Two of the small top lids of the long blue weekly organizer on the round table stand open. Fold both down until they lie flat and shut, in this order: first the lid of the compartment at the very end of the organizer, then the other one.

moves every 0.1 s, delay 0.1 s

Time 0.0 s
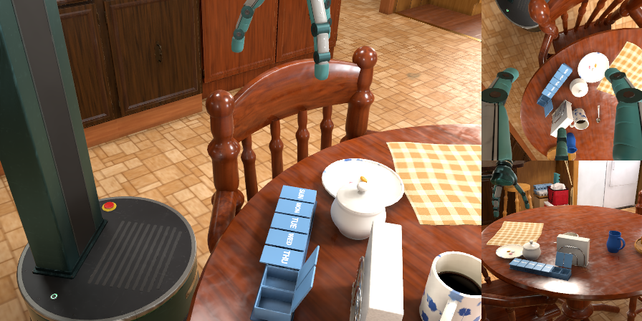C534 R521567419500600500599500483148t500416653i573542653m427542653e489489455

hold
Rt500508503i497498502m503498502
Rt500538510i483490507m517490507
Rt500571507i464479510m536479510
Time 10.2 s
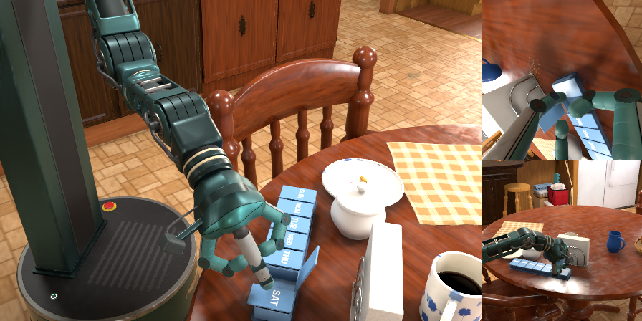C534 R510624359544585471483539590009t500500653i517510613m483510613e452585451

R531473509
R535483508
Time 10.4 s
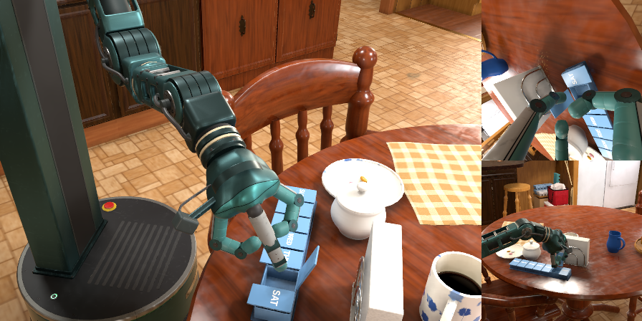C534 R516615361544585471483540590009t500500653i517510613m483510613e455583451

R534493506
R527504503
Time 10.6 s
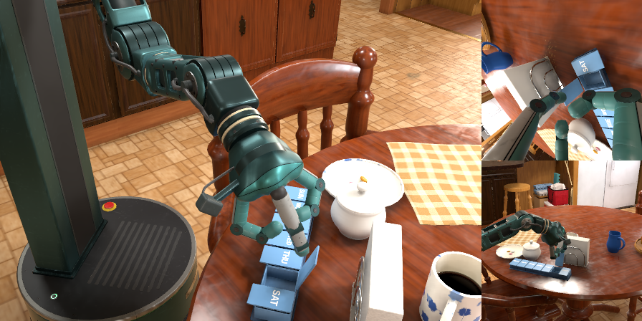C534 R523611363544585471483539590009t500500653i517510613m483510613e459580450

R519511500
R508516500
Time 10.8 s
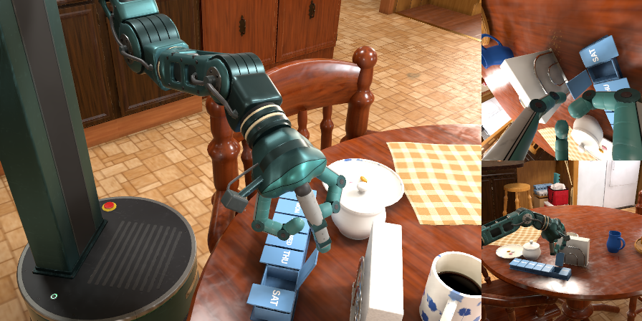C534 R529612364543585471483539590009t500500653i517510613m483510613e463577450

R499516500
R488512503
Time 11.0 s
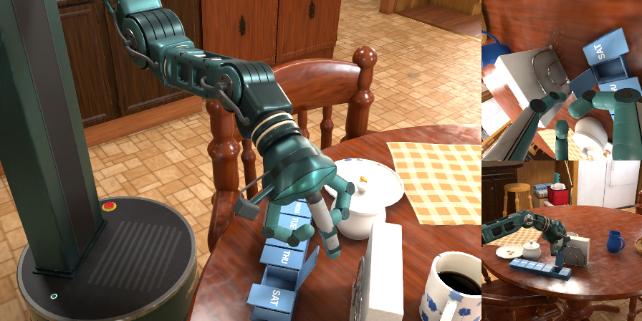C534 R532615364544585471483539590009t500500653i517510613m483510613e465575449

R480505505
R474502507
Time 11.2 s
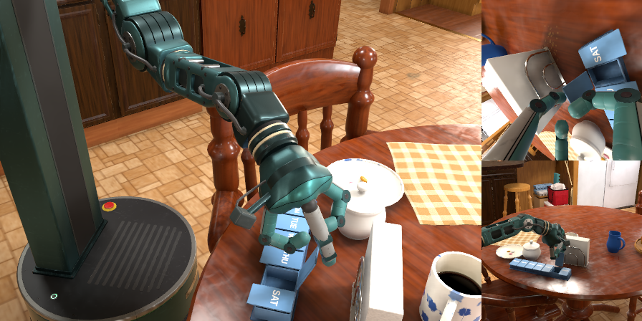C534 R531618364544585471483539590009t500500653i517510613m483510613e463578450

R472502507
R473506507
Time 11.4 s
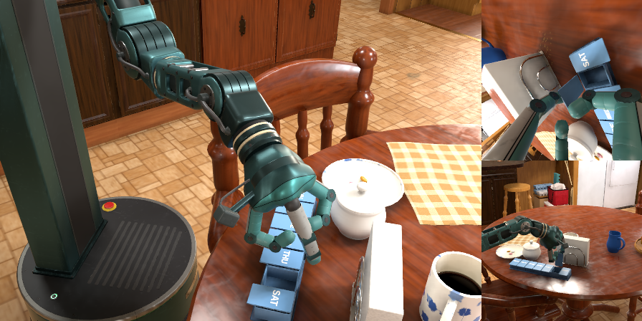C534 R526618365544585471483539590009t500500653i517510613m483510613e459583453

R475511506
R480515505
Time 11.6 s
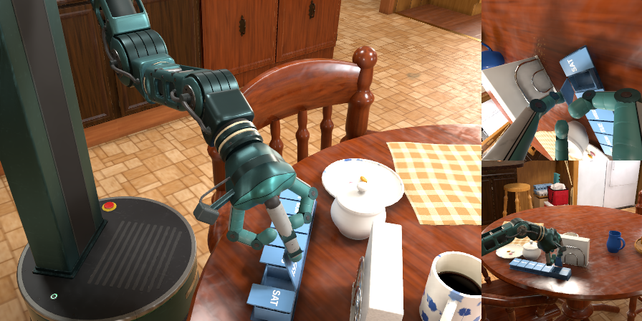C534 R519619367544585471483540590009t500500653i517510613m483510613e455587455

R486517504
R492517503
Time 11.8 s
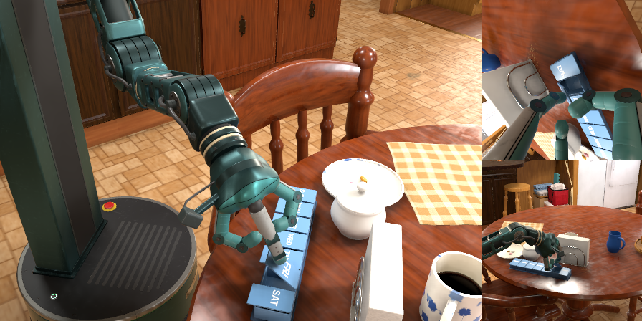C534 R514622368544585471483540590009t500500653i517510613m483510613e452590457

R495515501
R497512500
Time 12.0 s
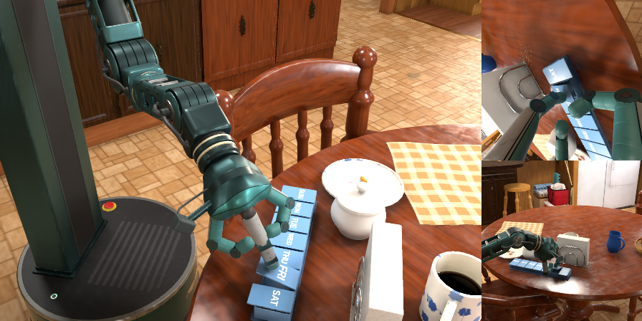C534 R512626369544585471483540590009t500500653i517510613m483510613e451592458

R499508500
R500505500
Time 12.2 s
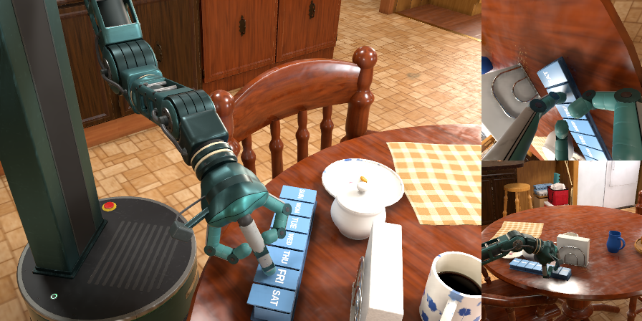C534 R511628369544585471483539590010t500500653i517510613m483510613e450593458

hold
hold
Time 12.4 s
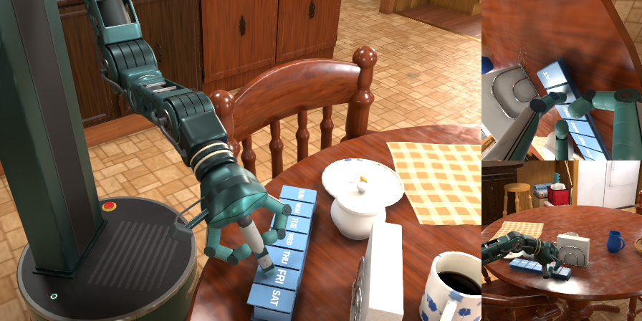C534 R511628369544585471483540590010t500500653i517510613m483510613e450593458

R499495501
R497483502
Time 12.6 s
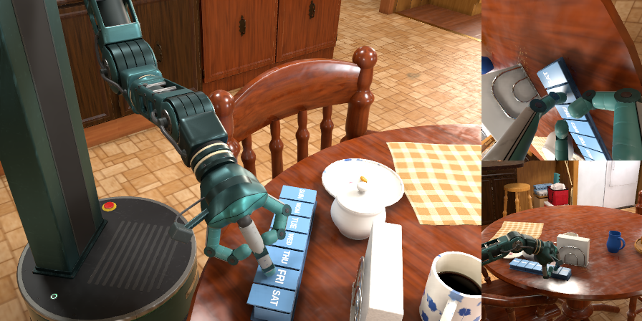C534 R511628369544585471483540590010t500501652i517510613m483510613e450593458

R493467502
R488458503
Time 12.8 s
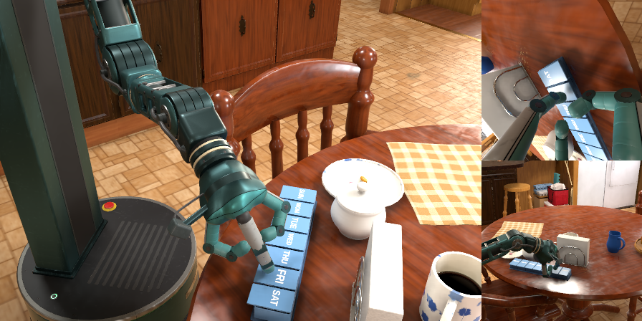C534 R511626369544585471483539590009t500500653i517510613m483510613e450593459

R483455504
R481457505
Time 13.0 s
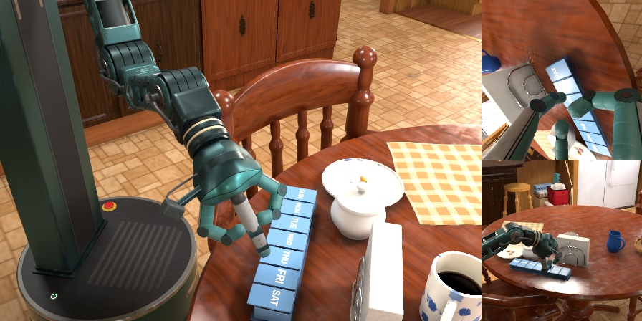C534 R508617370544585471483540590009t500500653i517510613m483510613e450593458

R481465505
R485473504
